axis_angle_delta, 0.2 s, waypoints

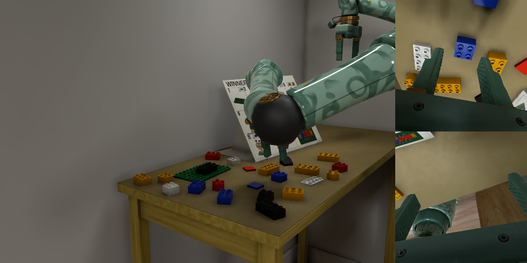R 543 -361 1134, 0 0 -100, 0 -100 0, 110. L 413 248 883, -4 -20 -98, 100 -3 -3, 43. Base. Camera -168 1009 1134, 75 -63 -19, -65 -76 -2

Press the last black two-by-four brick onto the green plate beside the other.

right position: 0.0 0.0 0.0
left position: -1.9 1.8 -1.3; rotation: -0.60 -0.27 -0.75 2.6
